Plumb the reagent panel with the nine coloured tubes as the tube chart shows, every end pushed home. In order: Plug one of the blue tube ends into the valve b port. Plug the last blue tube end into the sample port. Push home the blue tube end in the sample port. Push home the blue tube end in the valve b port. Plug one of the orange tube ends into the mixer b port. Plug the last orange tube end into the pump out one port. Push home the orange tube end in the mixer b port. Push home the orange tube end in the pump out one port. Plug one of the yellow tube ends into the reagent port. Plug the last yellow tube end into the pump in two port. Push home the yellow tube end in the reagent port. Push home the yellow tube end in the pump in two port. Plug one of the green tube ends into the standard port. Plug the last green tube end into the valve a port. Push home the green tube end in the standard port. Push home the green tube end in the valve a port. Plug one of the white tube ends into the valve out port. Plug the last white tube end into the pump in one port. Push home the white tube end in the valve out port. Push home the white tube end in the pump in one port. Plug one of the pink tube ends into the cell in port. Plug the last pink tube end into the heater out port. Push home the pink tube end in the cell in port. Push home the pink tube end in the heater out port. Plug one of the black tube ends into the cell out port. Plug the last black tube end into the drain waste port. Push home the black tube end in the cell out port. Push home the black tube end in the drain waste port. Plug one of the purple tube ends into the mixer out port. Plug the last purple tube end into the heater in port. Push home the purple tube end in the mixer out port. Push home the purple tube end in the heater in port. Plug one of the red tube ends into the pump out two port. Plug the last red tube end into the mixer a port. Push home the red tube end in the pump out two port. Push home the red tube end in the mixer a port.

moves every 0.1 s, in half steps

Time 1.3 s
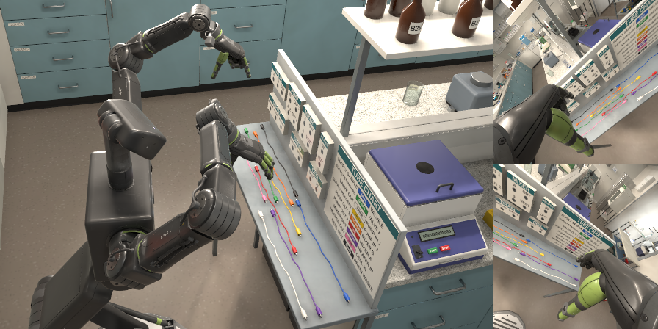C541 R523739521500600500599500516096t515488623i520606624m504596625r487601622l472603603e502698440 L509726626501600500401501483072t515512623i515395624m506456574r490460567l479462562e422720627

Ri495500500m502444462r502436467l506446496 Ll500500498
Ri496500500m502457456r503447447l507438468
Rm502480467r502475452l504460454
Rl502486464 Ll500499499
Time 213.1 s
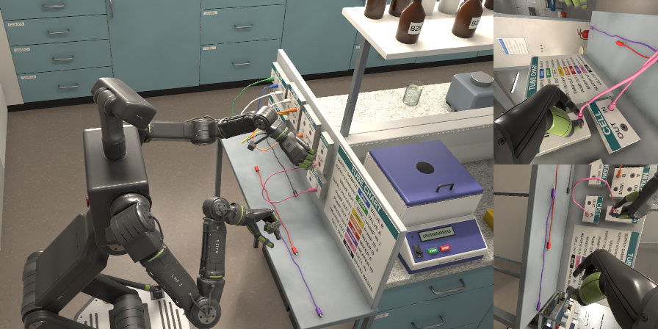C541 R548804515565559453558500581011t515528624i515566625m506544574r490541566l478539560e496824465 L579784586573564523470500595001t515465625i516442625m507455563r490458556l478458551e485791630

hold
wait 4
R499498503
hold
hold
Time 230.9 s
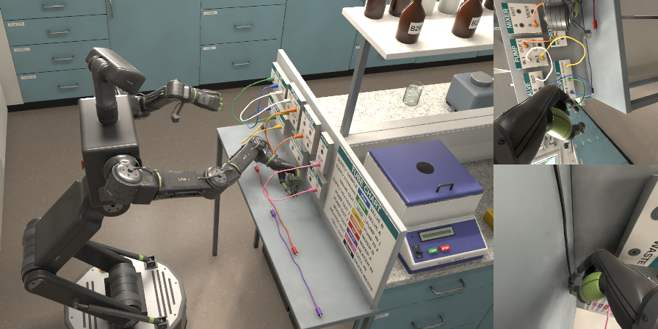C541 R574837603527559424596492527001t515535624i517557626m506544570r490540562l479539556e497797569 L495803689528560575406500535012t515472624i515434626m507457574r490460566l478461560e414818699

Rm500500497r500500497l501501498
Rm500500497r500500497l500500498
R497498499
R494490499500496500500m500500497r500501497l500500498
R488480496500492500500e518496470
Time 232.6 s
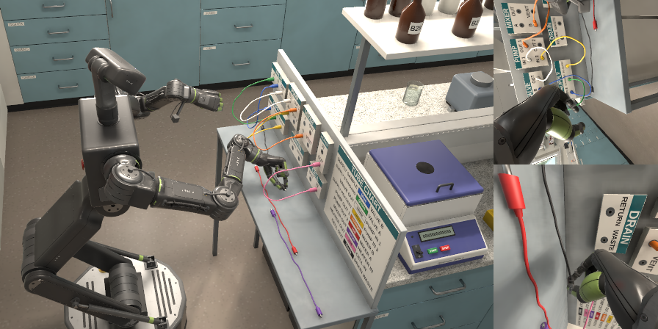C541 R562827601544559433586492550002t516534624i516557626m506545563r490543556l478542551e505798547 L495803689528560575406500535012t515472624i515434626m507457574r490460566l478461560e414818699

R452496482496504505500
R429496474496504508500
R415494468495504511500
R432494471
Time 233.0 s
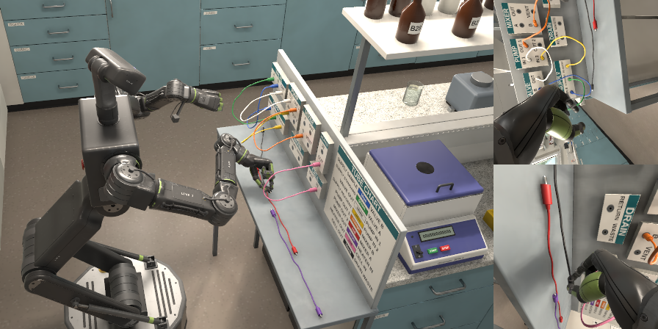C541 R546826596539560430588499548002t516534624i516557626m506545563r490543556l478542551e505801544 L495803689528560575406500535012t515472624i515434626m507457574r490460566l478461560e414818699

R459494482498504504500e501500494
R473492506500498500500e519452504
R476492514500494500500t500513496e541376511
R481494484498504501500e540340509
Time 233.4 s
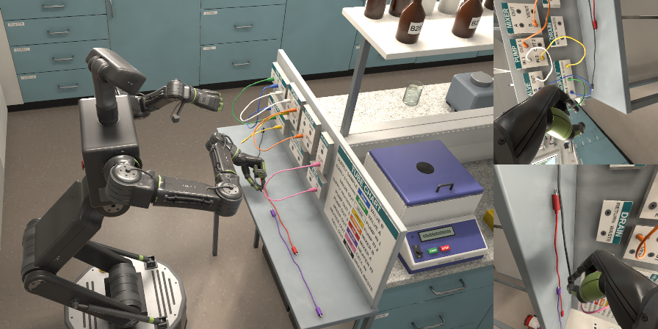C541 R541825597541559431587499550002t516534624i516557626m506545563r490543556l478542551e509789544 L495803689528560575406500535012t515472624i515434626m507457574r490460566l478461560e414818699

R485494464498510501500e520392501
R482494474499506503500e505458497
R479496488e502488499
R480494489e500498500
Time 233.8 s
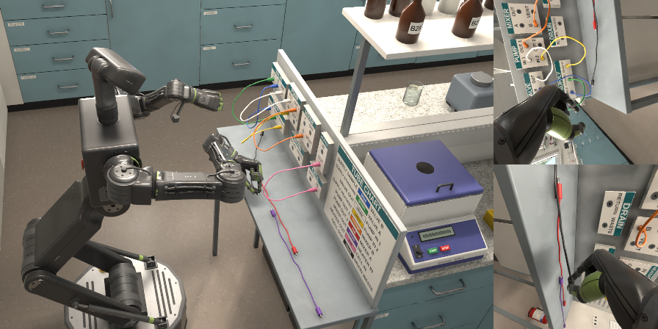C541 R537824592537560429588500547002t516534624i516557626m506545563r490543556l478542551e512774543 L495803689528560575406500535012t515472624i515434626m507457574r490460566l478461560e414818699

R465488480500502500500e502478499
R440476469500504500500e500428507 Le500498500
R441476449500508500500e501414497
R462478431500510500500e499430477
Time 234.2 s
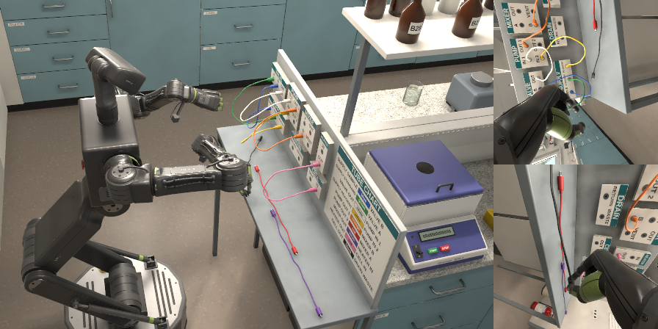C541 R526820584535560428590500543002t516534624i516557626m506545563r490543556l478542551e512763543 L495803689528560575406500535012t515472624i515434626m507457574r490460566l478461560e414818699

R492484418498510501500e498440455
R515488409498510501500e493432447
R526490404500512500500e486424444
R526492404500512500500e484440438
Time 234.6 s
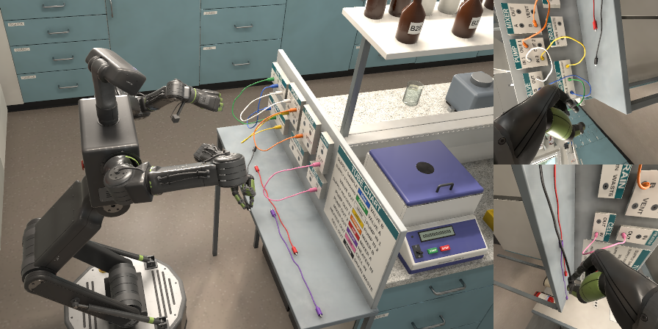C541 R530818565529559425593500536002t516534624i516557626m506545563r490543556l478542551e510749532 L496803689528560575406500535012t515472624i515434626m507457574r490460566l478461560e414818699

R523490414500512500500e488468433
R521492428501510502500e489486435
R514496449
R507496478500502500500
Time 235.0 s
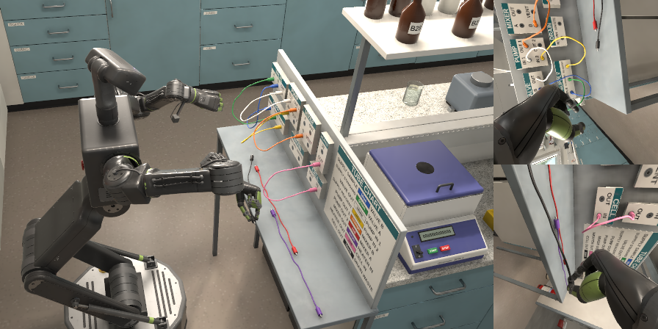C541 R533817551524560424595501531002t516534624i516557626m506545563r490543556l478542551e508744519 L495803689528560575406500535012t515472624i515434626m507457574r490460566l478461560e414818699

hold
R498498501
hold
hold
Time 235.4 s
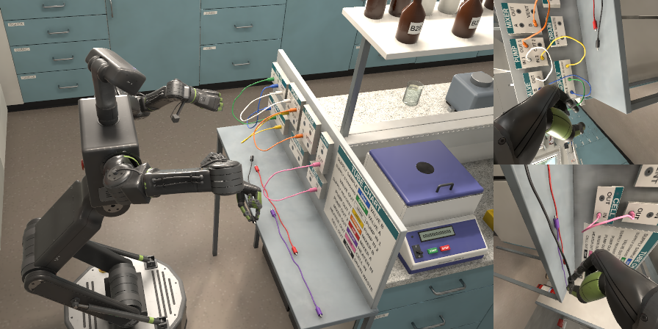C541 R533817552524560424595501531002t516534624i516557626m506545563r490543556l478542551e508744519 L495803689528560575406500535012t515472624i515434626m507457574r490460566l478461560e414818699

hold
L509512474500494500500
L523528448500490500500
L534538426500486500500
